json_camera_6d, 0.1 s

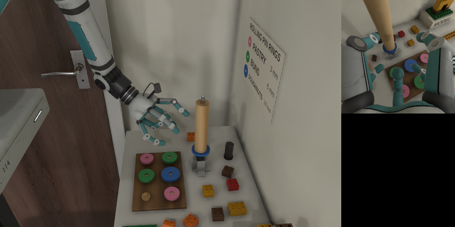R -3 54 894, 74 66 10, -67 74 10, 78, tips 0 -73 146, 70 -23 147, 27 38 147, 12 -17 93, -44 -15 147. Base. Camera 1444, -3 -82 -57
{"arm": {"position": [-0.003, 0.054, 0.894], "rotation": [0.006, 0.145, -0.989, -0.670, 0.735, 0.104], "gripper": 0.078, "thumb": [0.000, -0.073, 0.146], "index": [0.070, -0.023, 0.147], "middle": [0.027, 0.038, 0.147], "ring": [0.012, -0.017, 0.093], "little": [-0.044, -0.015, 0.147]}, "base": [0.000, 0.000, 0.000]}

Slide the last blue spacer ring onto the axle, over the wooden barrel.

{"arm": {"position": [-0.018, 0.091, 0.893], "rotation": [-0.112, 0.146, -0.983, -0.735, 0.653, 0.180], "gripper": 0.078, "thumb": [0.000, -0.074, 0.147], "index": [0.070, -0.023, 0.147], "middle": [0.027, 0.037, 0.147], "ring": [0.012, -0.017, 0.093], "little": [-0.045, -0.015, 0.147]}, "base": [0.000, 0.000, 0.000]}
